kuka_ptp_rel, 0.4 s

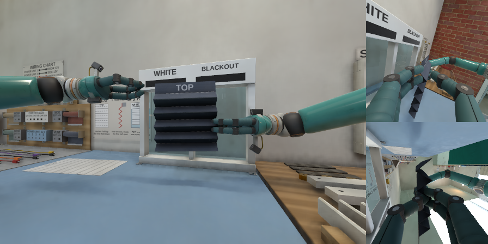R joints 98 66 -85 74 13 67 -25, 577 -95 972, -9 100 -1, -99 -9 -7, 0, tips 0 -3 143, 12 2 144, -12 1 145. L joints 73 64 -28 83 -23 59 -152, 588 131 1083, 8 -99 6, -98 -7 21, 14, tips 0 16 145, 12 -14 147, -12 -15 147. Torso joints 385. Base. Head 0 0. Camera 186 0 982, 100 0 0, 0 -100 0

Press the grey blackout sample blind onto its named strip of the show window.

R: PTP_REL {A1 -0.15, A2 7.31, A3 1.15, A4 1.29, A5 3.95, A6 0.70, A7 7.03}
R: SET_middle({middle_x 0.0, middle_y -1.1, middle_z -1.1})
L: PTP_REL {A1 -0.75, A2 1.37, A3 -5.21, A4 14.07, A5 12.65, A6 -22.33, A7 27.99}
L: GRIP(0.8)
L: SET_thumb({thumb_x 0.0, thumb_y -4.5, thumb_z 0.0})
L: SET_index({index_x 0.0, index_y 5.4, index_z -0.3})
L: SET_middle({middle_x 0.0, middle_y 5.2, middle_z 0.1})
SET_torso({t1 0.8})
